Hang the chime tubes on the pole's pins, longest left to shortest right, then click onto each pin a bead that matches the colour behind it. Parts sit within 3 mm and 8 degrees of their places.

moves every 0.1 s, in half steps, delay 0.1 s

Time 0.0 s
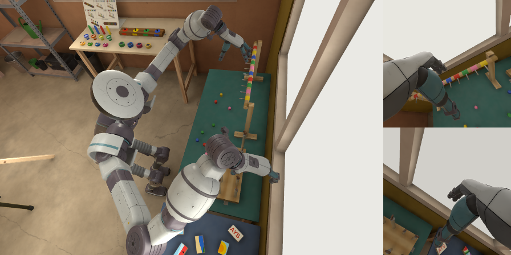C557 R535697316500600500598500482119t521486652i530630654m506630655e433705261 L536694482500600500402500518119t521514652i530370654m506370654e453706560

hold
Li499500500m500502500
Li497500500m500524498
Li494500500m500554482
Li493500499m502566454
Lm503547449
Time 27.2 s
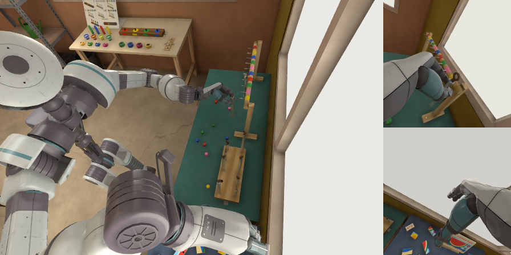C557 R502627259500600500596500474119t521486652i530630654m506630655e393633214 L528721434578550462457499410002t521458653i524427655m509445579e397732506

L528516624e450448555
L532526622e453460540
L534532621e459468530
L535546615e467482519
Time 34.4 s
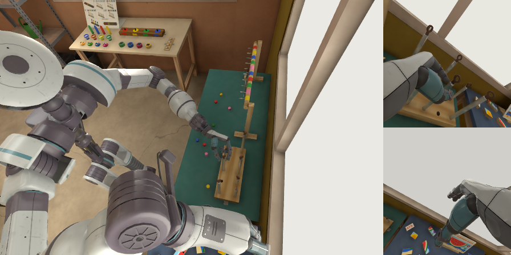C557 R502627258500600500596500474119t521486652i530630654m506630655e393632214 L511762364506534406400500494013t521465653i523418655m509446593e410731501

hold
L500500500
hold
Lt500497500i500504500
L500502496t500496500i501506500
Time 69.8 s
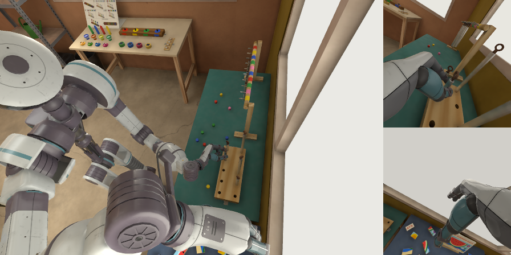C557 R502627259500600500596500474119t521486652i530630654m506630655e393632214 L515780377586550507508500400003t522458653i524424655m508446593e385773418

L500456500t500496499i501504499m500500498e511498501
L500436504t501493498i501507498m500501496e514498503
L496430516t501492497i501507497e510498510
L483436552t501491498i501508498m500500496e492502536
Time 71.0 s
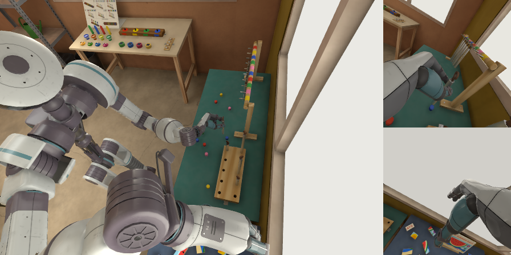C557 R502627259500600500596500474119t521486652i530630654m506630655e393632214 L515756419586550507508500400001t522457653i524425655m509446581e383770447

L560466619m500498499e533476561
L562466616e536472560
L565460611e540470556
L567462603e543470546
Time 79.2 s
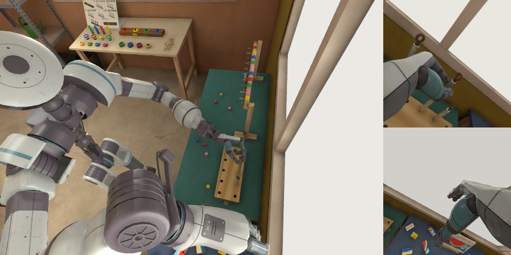C557 R502627259500600500596500474119t521486652i530630654m506630655e393633214 L532757357527534410404500471003t522460653i524427655m509445592e414745481

L500458500t501491498i501508498m500500496
L500442500m500500496
L500434504m500500496
L499426522500494500500e513472526
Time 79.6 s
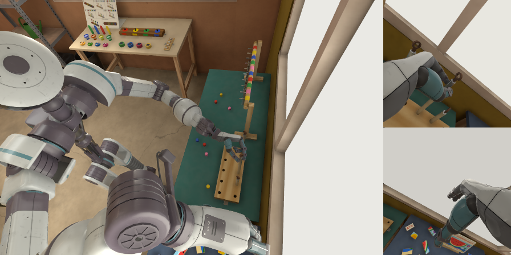C557 R502627259500600500596500474119t521486652i530630654m506630655e393632214 L532750357527534410404500471002t522459653i524427655m509446587e416743483

L497420544500490500500m500500496
L491426575500486500500
L488438601500484500500m500500496
L490450620500484500500e455456578
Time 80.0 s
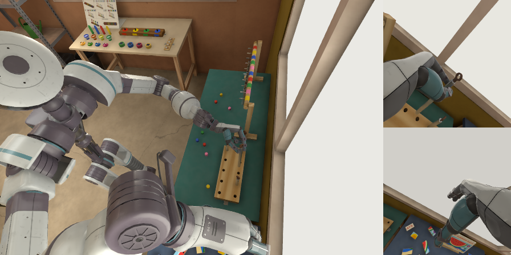C557 R502627258500600500596500474119t521486652i530630654m506630655e393632214 L532735365533534412406500465002t521459653i524428655m509446582e416738490

L491460625500484500500m500499498e451446582
L493470626500486500500e444444581
L493478626499486497500e439446574
L495486627500484500500e438446569
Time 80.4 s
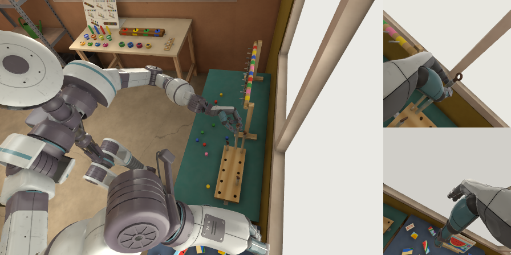C557 R502627259500600500596500474119t521486652i530630654m506630655e393632214 L530726390542535416411500455002t521459653i524428655m509445579e406728505

L497488626500484500500e437448561
L503490629500482500500e438454551
L504500630500482500500e438462543
L509504630500482500500e441472534
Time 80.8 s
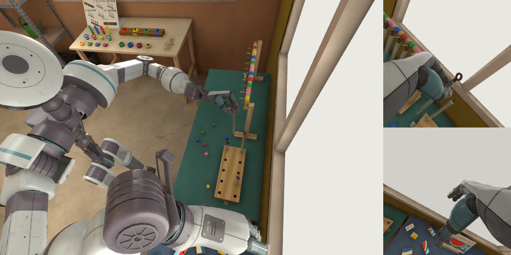C557 R502627259500600500596500474119t521486652i530630654m506630655e393632214 L529724415551534421416500446002t521459653i524428655m509445579e393717518

L513508628501482498500e443480526
L515514627501480498500e446490516
L516516625500480500500e452498508
L518520626500480500500e457504504
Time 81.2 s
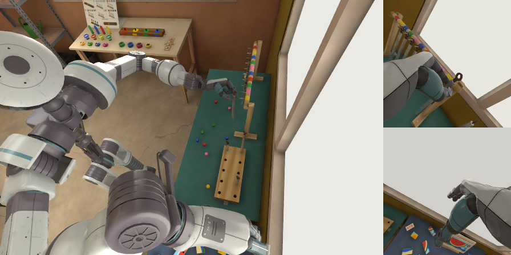C557 R502627259500600500596500474119t521486652i530630654m506630655e393633214 L532725441560534428423500436002t521459653i524428655m509445579e382712524

L518526626500480500500e463510501
L522526623500478500500e472514496
L524526623500478500500e479516493
L527524622500478500500e487518491
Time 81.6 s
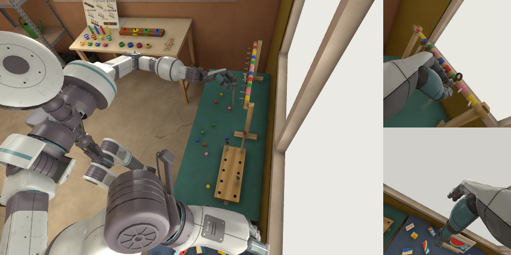C557 R502627259500600500596500474119t521486652i530630654m506630655e393633214 L535730467569535437433500426002t521459653i524428655m509445579e374712525

L527526622500478500500e494518490
L528530620500476500500e500524487
L532528617501476498500e509526484
L537528616501474498500e518530480
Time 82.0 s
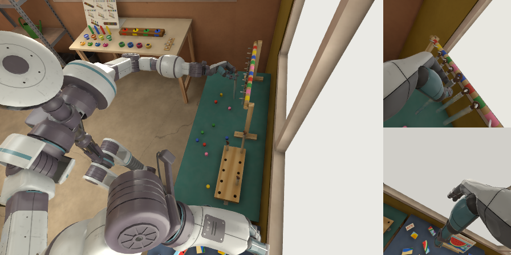C557 R502627259500600500596500474119t521486652i530630654m506630655e393633214 L541735492578534447444499417002t521459653i524428655m509445579e373715523

L540530615500474500500
L543528614500472500500
L547524610500472500500e547536468
L552520601500472500500e558530468
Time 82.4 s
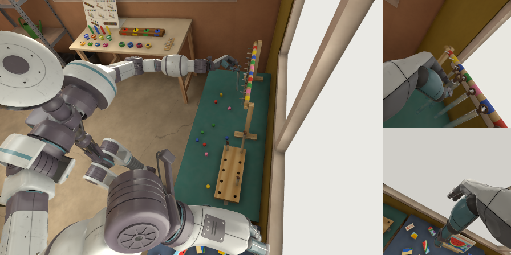C557 R502627259500600500596500474119t521486652i530630654m506630655e393632214 L549741516586534461459500409002t521459653i524428655m509445579e378720519

L554510589500474500500
L545506563502478501500
L533500541502484501500
L518498517502490501500
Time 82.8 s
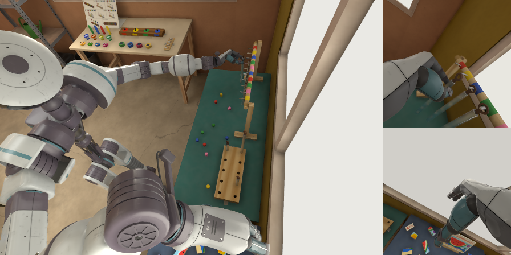C557 R502627259500600500596500474119t521486652i530630654m506630655e393632214 L559744535591534476474499403002t521459653i524428655m509445579e389725514

hold
hold
L500498500
hold
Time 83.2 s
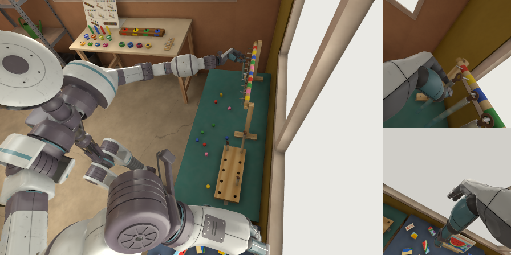C557 R502627259500600500596500474119t521486652i530630654m506630655e393632214 L561743538592535480478500402002t521459653i524428655m509445579e392726512

hold
L510502499496498498500
L520502497495496497500
L529502493e531508485
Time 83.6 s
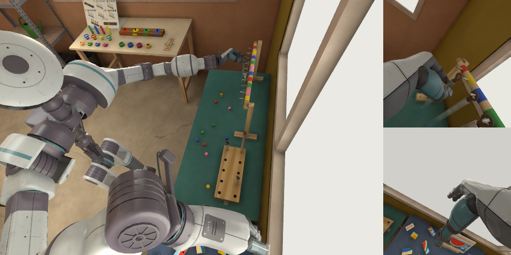C557 R502627259500600500596500474119t521486652i530630654m506630655e393632214 L562743538592534480479500402002t521459653i524428655m509445579e393727511

L535500490e534500487
L533500490500498500500e534500489
L528500490e530500487
L514506496e516502491
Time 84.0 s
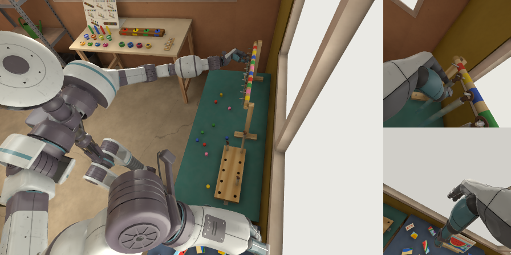C557 R502627259500600500596500474119t521486652i530630654m506630655e393632214 L568743536593533481480498402002t521459653i524428655m509445579e399728508

L505502498e507502495
L500502500e501502498
Le500502500
hold
